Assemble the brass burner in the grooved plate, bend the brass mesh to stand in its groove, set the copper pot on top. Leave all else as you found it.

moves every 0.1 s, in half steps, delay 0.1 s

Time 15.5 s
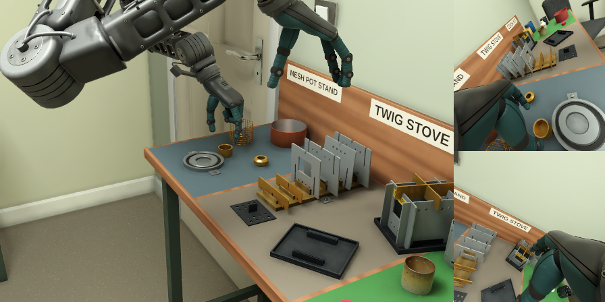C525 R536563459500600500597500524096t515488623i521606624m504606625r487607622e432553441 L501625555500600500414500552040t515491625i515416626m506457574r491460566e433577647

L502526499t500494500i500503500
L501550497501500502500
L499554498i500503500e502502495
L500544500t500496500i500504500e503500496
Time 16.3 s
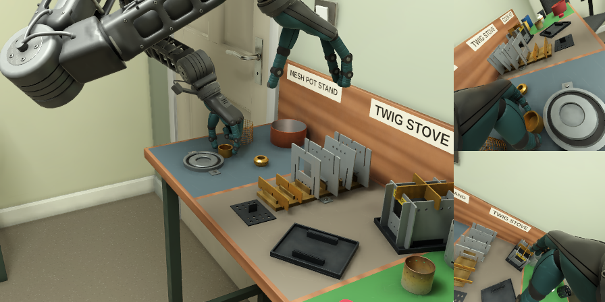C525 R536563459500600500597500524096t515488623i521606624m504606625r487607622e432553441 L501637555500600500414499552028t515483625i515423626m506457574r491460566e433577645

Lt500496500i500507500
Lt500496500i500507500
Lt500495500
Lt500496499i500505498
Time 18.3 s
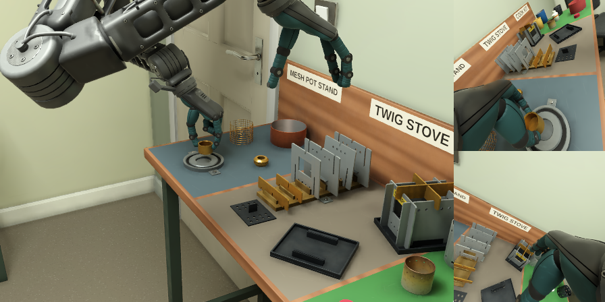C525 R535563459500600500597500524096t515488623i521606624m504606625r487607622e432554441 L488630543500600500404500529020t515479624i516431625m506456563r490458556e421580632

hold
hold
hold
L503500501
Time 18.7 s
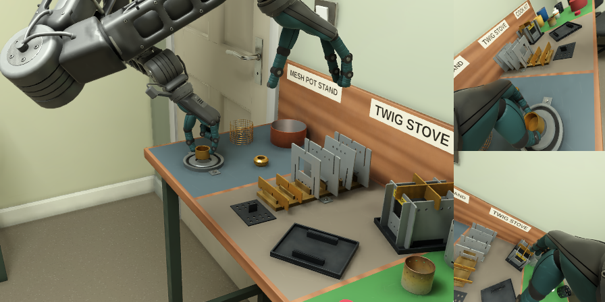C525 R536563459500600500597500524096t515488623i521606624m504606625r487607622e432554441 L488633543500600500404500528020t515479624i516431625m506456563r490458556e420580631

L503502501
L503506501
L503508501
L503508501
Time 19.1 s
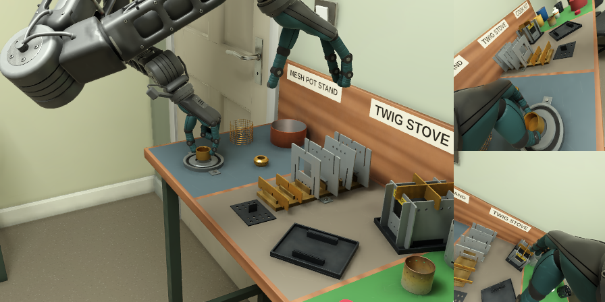C525 R536563459500600500597500524096t515488623i521606624m504606625r487607622e432554441 L488634543500600500404500528020t515479624i516431625m506456563r490458556e421580631

L500510500
L500510500
L500510500
L500510500
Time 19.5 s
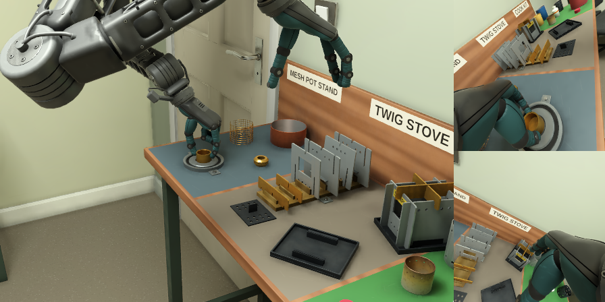C525 R536563459500600500597500524096t515488623i521606624m504606625r487607622e432554441 L488636543500600500404500528020t515479624i516432625m506456563r490458556e421580630

L500510500
L500508500
L500500500
hold
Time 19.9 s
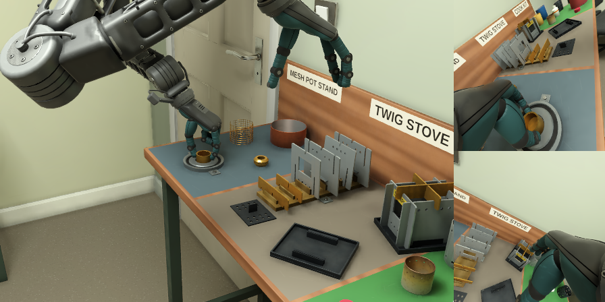C525 R536563459500600500597500524096t515488623i521606624m504606625r487607622e432554441 L488637543500600500404500528020t515479624i516432625m506456563r490458556e421580630

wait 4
L500500500t501488498i501510498r500499500
L500498500t500496499i500504499
Lt500501500i500499500r500501500
Lt500503500i500497500r500501500
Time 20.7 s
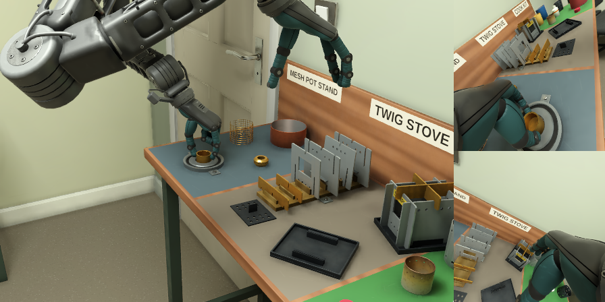C525 R536563459500600500597500524096t515488623i521606624m504606625r487607622e432554441 L488636543500600500404500528021t515479624i515431625m506456563r490457556e421580630

Lt500505500i500495500
Lt500513500i500485500m500501505r500501504
Lt500510500i500487500m500501507r500501505
Lt500506500i500492500m500501507r500501505
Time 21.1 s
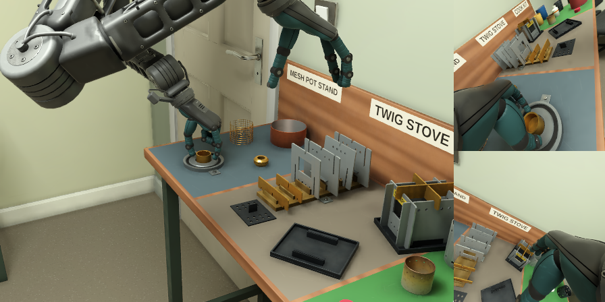C525 R536563459500600500597500524096t515488623i521606624m504606625r487607622e432554441 L488636543500600500404500528035t515488624i515420625m506456566r490459558e421580630

Li500498500m500500506r500501506
L500492500
L500470500t500499500r500500504
L512454501m500500501
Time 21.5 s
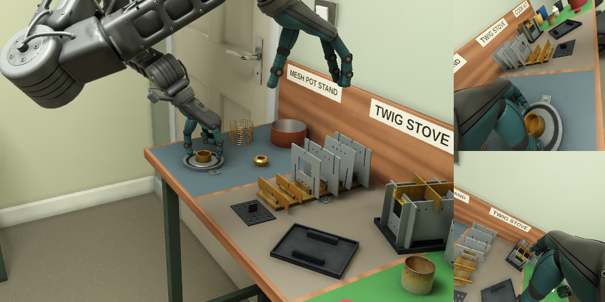C525 R536563459500600500597500524096t515488623i521606624m504606625r487607622e432554441 L488635543500600500404500528040t515491624i515416625m506457573r490460565e421580630

L538452499m500500501
L568462497
L589480495
L598496495500498500500e568504475
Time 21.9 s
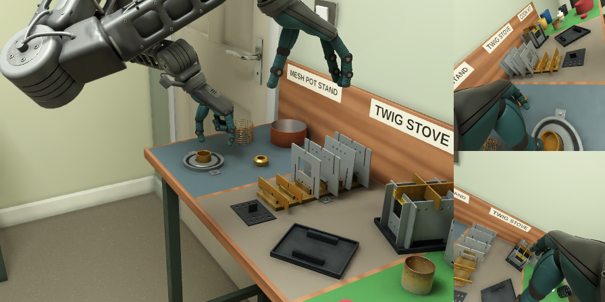C525 R536563459500600500597500524096t515488623i521606624m504606625r487607622e432554441 L498626542500600500404500528039t515491624i515416625m506457574r490460566e425581628

L600500494e572502475
L594502495
L580504498
L557506498
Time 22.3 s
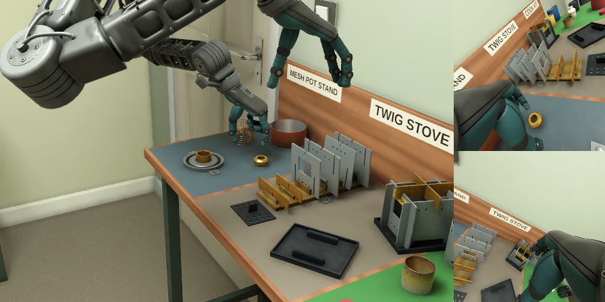C525 R536563459500600500597500524096t515488623i521606624m504606625r487607622e432554441 L519626541500600500404500527039t515491624i515416625m506457574r490460566e439582623

L527504500
hold
L498500501
hold
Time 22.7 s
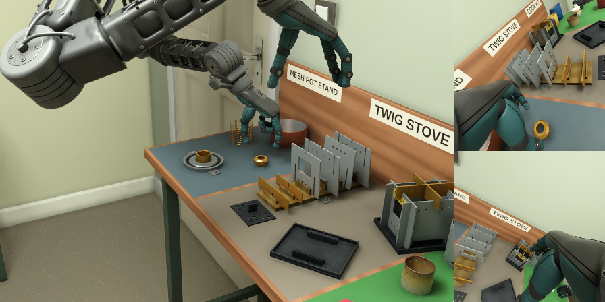C525 R536563459500600500597500524096t515488623i521606624m504606625r487607622e432554441 L524627541500600500404500527039t515490624i515416625m506457574r490460566e444581620

L500510500t500495500i500505500
L501532502
L501550502500502500500i500505500
L499552503t500496500i500505500
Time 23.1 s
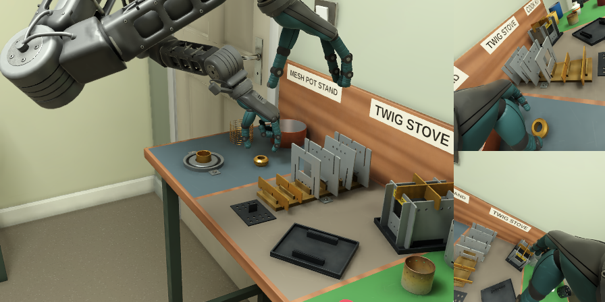C525 R536563459500600500597500524096t515488623i521606624m504606625r487607622e432554441 L524631542500600500404500528033t515487624i515420625m506457574r490460566e444581620

L499542503i500505500
L500522500t500497500i500505500
L500506500t500496500i500505500
Lt500496500i500505500
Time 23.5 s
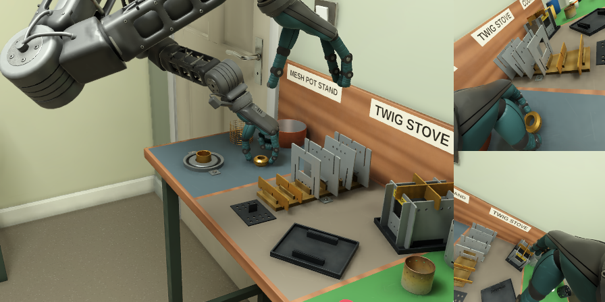C525 R536563459500600500597500524096t515488623i521606624m504606625r487607622e432554441 L524638542500600500404500528027t515483624i515426625m506457574r490460566e443581620

Lt500496500i500505500
Lt500496500i500505500
Lt500496500i500501500
Li500505499
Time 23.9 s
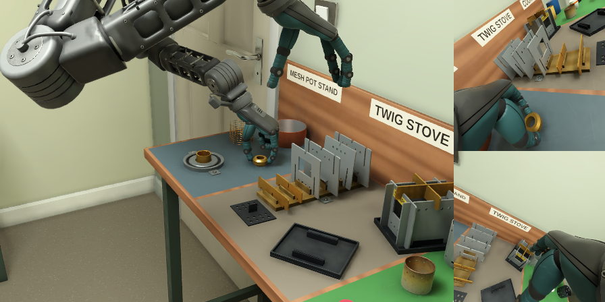C525 R536563459500600500597500524096t515488623i521606624m504606625r487607622e432554441 L524638542500600500404500528022t515480624i515430626m506457574r490460566e443581620

Lt501491498i501510497m500500497r500500497
Lt501486497i502515496
Lm500500497
Lt501485497i502514497m500500497r500500497
Lm500500497
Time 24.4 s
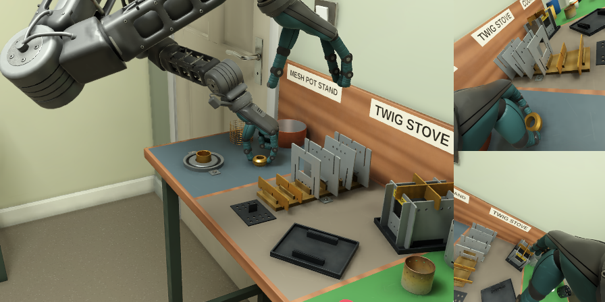C525 R536563459500600500597500524096t515488623i521606624m504606625r487607622e432554441 L524638542500600500404500528020t515479624i516431625m506457571r490460563e443581620

L500494500m500500497r500500497
L500482500
L491470500500502500500m500500497r500499497
L471462501500508500500e491500522
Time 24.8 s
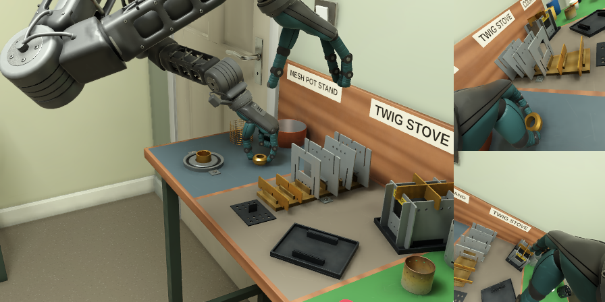C525 R536563459500600500597500524096t515488623i521606624m504606625r487607622e432554441 L524637542500600500404500528020t515479624i516431625m506457568r490460560e443581620

L447462502500514500500e481500534
L425472502501518502500m500499497r500499498
L411482502501518502500
L407486502498520501500
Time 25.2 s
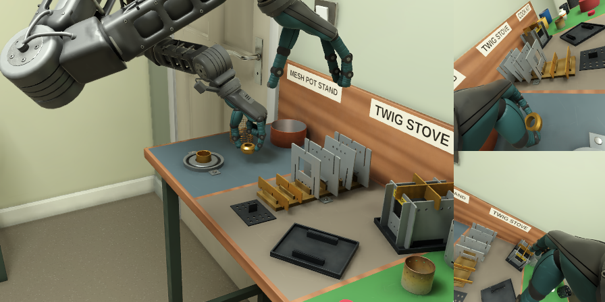C525 R536563459500600500597500524096t515488623i521606624m504606625r487607622e432554441 L514629542500600500407500537020t515479624i516431625m506456565r490458557e439581626

L410490503498520501500
L416494502500518500500
L430502499500512500500e471492528
L455512500500506500500
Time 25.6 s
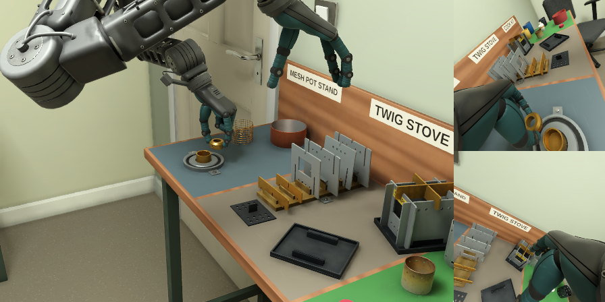C525 R536563459500600500597500524096t515488623i521606624m504606625r487607622e432554441 L494627543500600500413500549020t515479624i516431625m506456563r490458556e428580635

L479516502
L491512500
hold
hold
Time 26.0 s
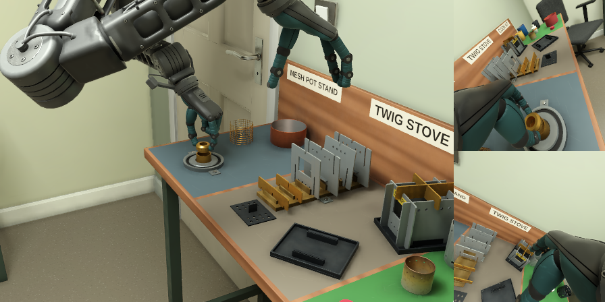C525 R536563459500600500597500524096t515488623i521606624m504606625r487607622e432554441 L488630543500600500414500552020t515479624i516431625m506456563r490458556e426579637

hold
L500500500
L500502500
L500504500
L501506502
L501508502
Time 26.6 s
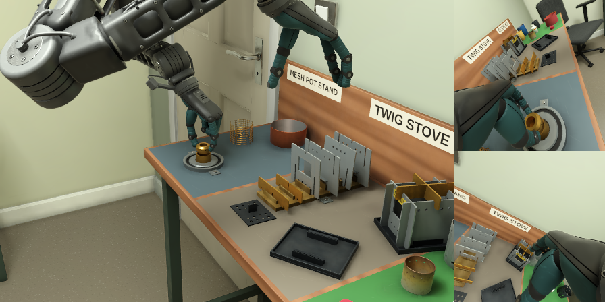C525 R536563459500600500597500524096t515488623i521606624m504606625r487607622e432554441 L488630543500600500414500552020t515479624i516431625m506456563r490458556e426579637

L500510500
L499510498
L499510498
L500510500
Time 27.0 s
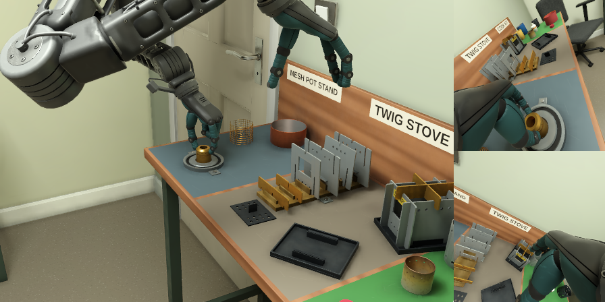C525 R536563459500600500597500524096t515488623i521606624m504606625r487607622e432554441 L488632543500600500414500552020t515479624i516431625m506456563r490458556e425579637

L501510502
L501508502
hold
L500498500
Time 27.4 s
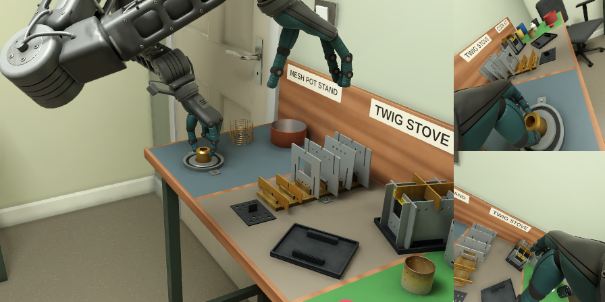C525 R536563459500600500597500524096t515488623i521606624m504606625r487607622e432553441 L488633543500600499414501552020t515479624i516431625m506456563r490458556e425579637

hold
hold
hold
hold
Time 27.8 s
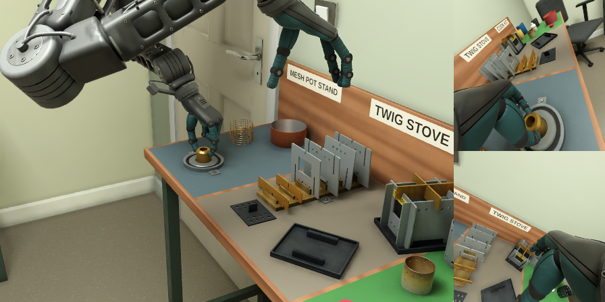C525 R536563459500600500597500524096t515488623i521606624m504606625r487607622e432554441 L488633543500600500414500552020t515479624i516431625m506456563r490458556e425580637

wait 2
L498500501t501493499i500507499
Lt499500500i500501500
Lt500502500i500498500
Lt500504500i501496500
Lt500510500i500488500m500501503r500501502
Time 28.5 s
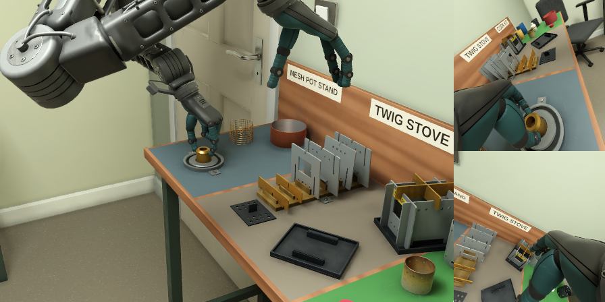C525 R536563459500600500597500524096t515488623i521606624m504606625r487607622e432554441 L488633543500600500414500552023t515480624i515430626m506456563r490458556e425580637

Lt500512500i500486500m500500506r500501505
Lt500508500i499490500m500501507r501502506
Lt500503500m500500506r500501506
L501492502t500492500i499504500m500500506r500500505
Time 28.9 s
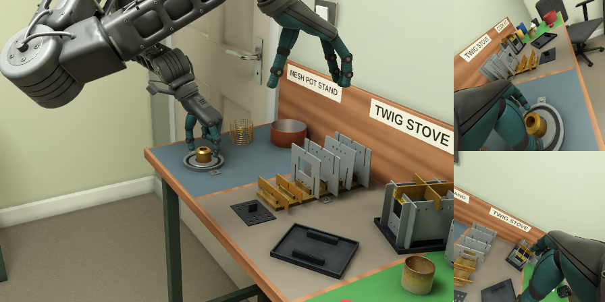C525 R536563459500600500597500524096t515488623i521606624m504606625r487607622e432554441 L488633543500600500414500552040t515491624i515416626m506456568r490459561e425580637

L505472506500504500500t500493500i500504500r500500504
L513458518501510502500i500504500
L531458540500522500500t500497500i500505500
L544468561500532500500t500497500i500505500
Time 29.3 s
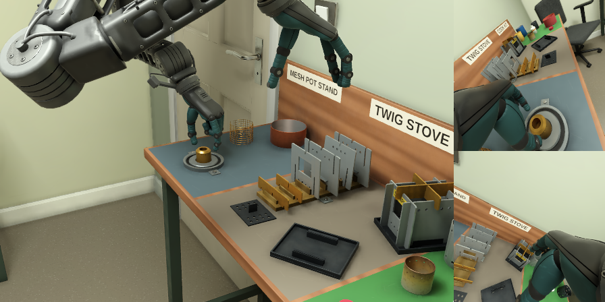C525 R536563459500600500597500524096t515488623i521606624m504606625r487607622e432554441 L489628544500600500416500554032t515485625i515420626m506456574r490460566e427579639

L553480574500536500500t500497500i500505500
L554488576499536503500t500496500i500506500
L554492576499536503500t500496500i500506500
L556492575500534500500t500496500i500506500
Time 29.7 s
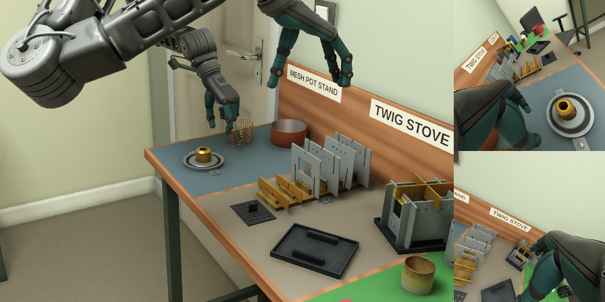C525 R536563459500600500597500524096t515488623i521606624m504606625r487607622e432554441 L499623559500600500432500574026t515482625i515426626m506456574r490460566e439572656

L555492573500534500500t500496500i500507500
L549494570498530501500t500495500i500507500
L540494558498518501500t500495500i500507500
L527496540t500495500i500507500
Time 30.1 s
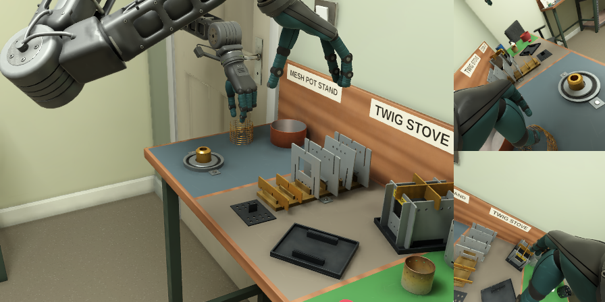C525 R536563459500600500597500524096t515488623i521606624m504606625r487607622e432554441 L511621574501600500453500588017t515477625i515434626m507456574r490460566e450560670

L513498518t500495500i501507500
Lt500495500i501507500
Lt500495500i501507500
Lt500495500i501507500
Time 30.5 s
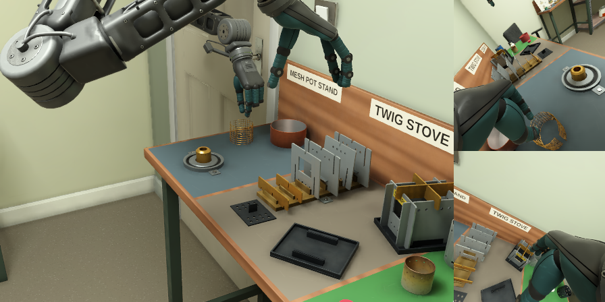C525 R536563459500600500597500524096t515488623i521606624m504606625r487607622e432554441 L514621580500600500455500589007t515471625i516442626m507456574r490460566e451557672

Lt500494500
Lt500494500i500503499
Lt500494500i500501500
L497502499t500494500
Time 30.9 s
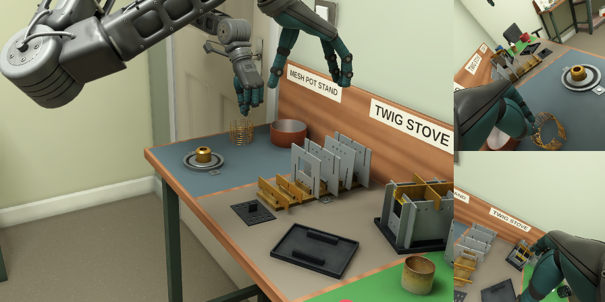C525 R536563459500600500597500524096t515488623i521606624m504606625r487607622e432554441 L514621579500600500455500589000t515464625i517449625m507456574r490460566e451557672

Lt500494500
Lt501493498i501507498m500500499r500500499
Lt501487495i502514495m500500497r500500497
Lt501496498i501505498
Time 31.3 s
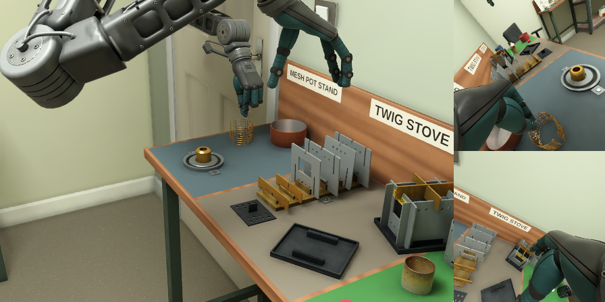C525 R536563459500600500597500524096t515488623i521606624m504606625r487607622e432554441 L514621579500600500455500589000t515460625i517448626m507456574r490460566e451557672

Lm500500497r500500497
Lt500497499i500499500r500499498
Lt500496499m499500500r500499500
Lt500496499m500500502r500500502
hold
Lm500500502r500501502
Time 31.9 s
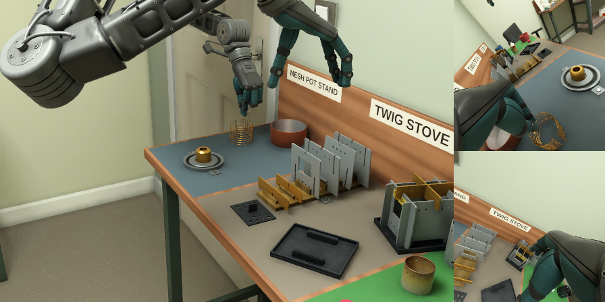C525 R536563459500600500597500524096t515488623i521606624m504606625r487607622e432554441 L514621579500600500455500589000t515462625i517451625m506456572r490459564e451557672

Lt500497499
L498512501m500500501r500500501
L494530501m500500501
L494544501t500496499
L497550499
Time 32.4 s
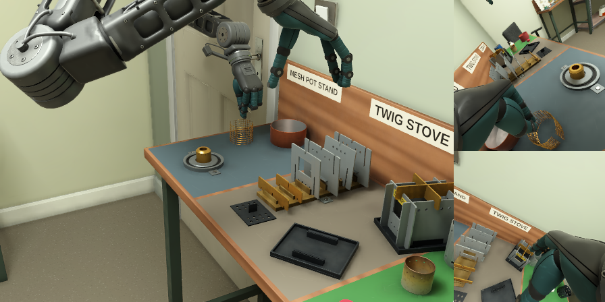C525 R536563459500600500597500524096t515488623i521606624m504606625r487607622e432554441 L513624580500600500455500589000t514462625i517451625m506456573r490460565e451558672

L500544500
L498536501
L498522501
hold
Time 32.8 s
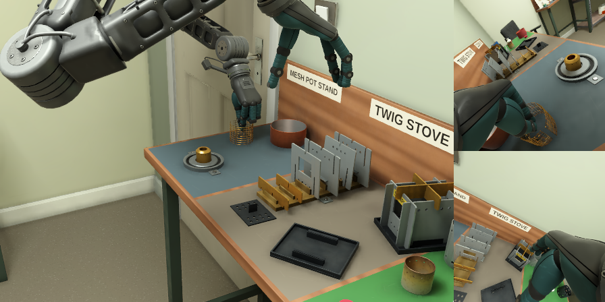C525 R536563459500600500597500524096t515488623i521606624m504606625r487607622e432554441 L513633580500600500455500589000t514462625i517451625m506456574r490460565e450560670

hold
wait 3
L503498501t500497499i500498501
hold
Lt500496499i500499500
